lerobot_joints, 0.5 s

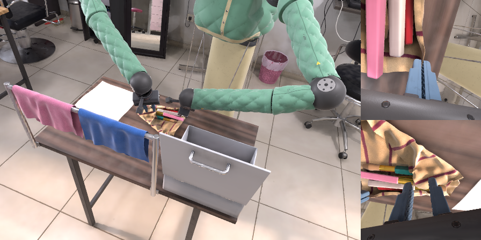R joints 81 24 -111 98 97 -76 31, 641 -9 836, -35 -6 -93, 61 -77 -18, 24. L joints 68 45 -107 114 100 -59 -10, 488 85 795, -48 -35 -80, -79 -23 57, 2. Torso joints 780. Camera 1330 586 1653, -62 -38 -69, -60 80 10
{"right_j1.pos": 81.2, "right_j2.pos": 24.5, "right_j3.pos": -111.0, "right_j4.pos": 98.0, "right_j5.pos": 97.1, "right_j6.pos": -76.0, "right_j7.pos": 31.5, "right_grip.pos": 22, "left_j1.pos": 68.1, "left_j2.pos": 44.6, "left_j3.pos": -106.7, "left_j4.pos": 114.0, "left_j5.pos": 99.7, "left_j6.pos": -58.7, "left_j7.pos": -10.3, "left_grip.pos": 2, "t1.pos": 780.3}

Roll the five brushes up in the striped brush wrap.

{"right_j1.pos": 82.4, "right_j2.pos": 29.4, "right_j3.pos": -112.7, "right_j4.pos": 107.6, "right_j5.pos": 82.6, "right_j6.pos": -66.5, "right_j7.pos": 23.3, "right_grip.pos": 22, "left_j1.pos": 68.0, "left_j2.pos": 44.7, "left_j3.pos": -106.7, "left_j4.pos": 114.0, "left_j5.pos": 99.7, "left_j6.pos": -58.7, "left_j7.pos": -10.4, "left_grip.pos": 4, "t1.pos": 780.4}
